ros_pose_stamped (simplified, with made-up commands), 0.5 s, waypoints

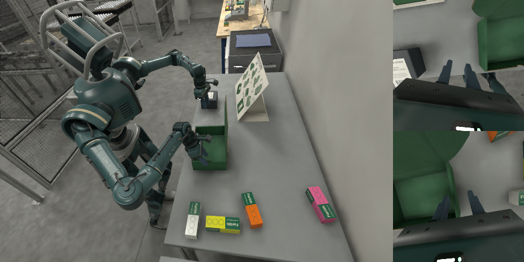R 475 -156 996, 38 1 -93, 7 -100 1, 43. L 455 204 1040, 15 -3 -99, -34 -94 -2, 30. Base. Camera 571 -685 1701, -16 70 -69, 99 11 -11
right_pose: {position: {x: 0.4749, y: -0.1562, z: 0.9959}, orientation: {x: 0.981, y: 0.036, z: 0.191, w: 0.000}}
right_gripper: {position: 0.0433}
left_pose: {position: {x: 0.4551, y: 0.2037, z: 1.0395}, orientation: {x: 0.982, y: -0.174, z: 0.078, w: 0.003}}
left_gripper: {position: 0.0301}
base: {forward: 0.0000, left: 0.0000, turn_left: 0.000}

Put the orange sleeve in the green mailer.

right_pose: {position: {x: 0.4773, y: -0.2188, z: 1.0215}, orientation: {x: 0.955, y: 0.278, z: 0.106, w: -0.001}}
right_gripper: {position: 0.0783}
left_pose: {position: {x: 0.4550, y: 0.2034, z: 1.0386}, orientation: {x: 0.982, y: -0.173, z: 0.078, w: 0.002}}
base: {forward: 0.0000, left: 0.0001, turn_left: 0.000}
